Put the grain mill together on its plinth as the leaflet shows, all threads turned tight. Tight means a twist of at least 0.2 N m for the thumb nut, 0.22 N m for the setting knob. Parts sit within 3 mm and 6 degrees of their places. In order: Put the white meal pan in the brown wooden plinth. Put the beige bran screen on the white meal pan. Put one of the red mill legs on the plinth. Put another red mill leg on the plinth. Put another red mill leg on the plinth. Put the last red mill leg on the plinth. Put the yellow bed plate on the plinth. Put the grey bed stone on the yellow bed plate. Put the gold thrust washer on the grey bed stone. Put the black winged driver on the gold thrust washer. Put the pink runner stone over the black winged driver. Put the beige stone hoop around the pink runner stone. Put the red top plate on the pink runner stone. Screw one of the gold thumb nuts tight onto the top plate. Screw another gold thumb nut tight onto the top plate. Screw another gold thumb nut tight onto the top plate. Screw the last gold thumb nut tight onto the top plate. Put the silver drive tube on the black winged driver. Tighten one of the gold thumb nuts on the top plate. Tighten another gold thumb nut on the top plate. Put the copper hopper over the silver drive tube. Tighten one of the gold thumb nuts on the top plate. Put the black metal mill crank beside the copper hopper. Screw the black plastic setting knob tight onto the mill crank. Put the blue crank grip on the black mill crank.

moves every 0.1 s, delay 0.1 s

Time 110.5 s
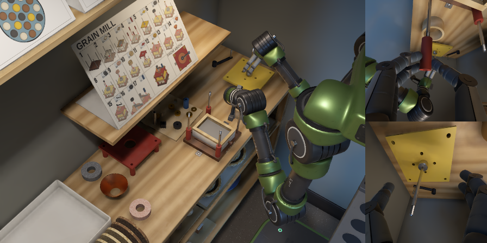C550 R582821610484593532437515424115t500433645i512565647m488565647e636808525 L558802537531573561411500545014t500516645i512485647m488486647e583810428

hold
hold
hold
L501514499
L501529499
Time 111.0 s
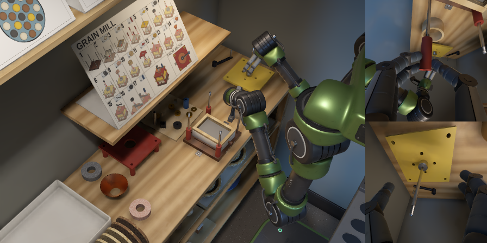C550 R582821610484593532437515424115t500433645i512565647m488565647e636808525 L558803537530573561411500545014t500516645i512485647m488486647e583810427

L501542498
L500545498
L500546498
L501546499
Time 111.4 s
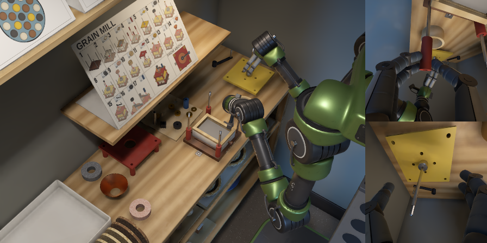C550 R582821610484593532437515424115t500433645i512565647m488565647e636808525 L558814536531573561411500545014t500516645i512485647m488486647e585810422

L501546499
L501546499
L501541499
L501533499t500495499i500506498m500505498
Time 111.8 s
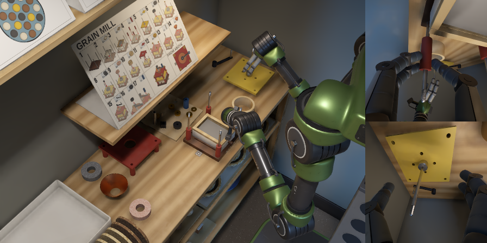C550 R582821610484593532437515424115t500433645i512565647m488565647e636808525 L558830536531573561411500545014t500516645i512485647m488486647e587809416

L501520499t500498499i500502499m500502499
Lt500501500i500499500m500499500
Lt500502500i500497500m500498500
Lt500503500i500496500m500496500
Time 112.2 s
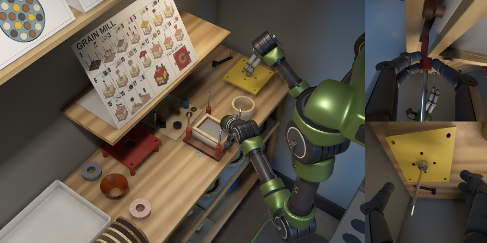C550 R582821610484593532437515424115t500433645i512565647m488565647e636808525 L558839536531573561411500545015t500517645i512485647m488485647e588809415

L500500499t500504500i500495500m500495500
Lt500504500i500495500m500494500
hold
hold
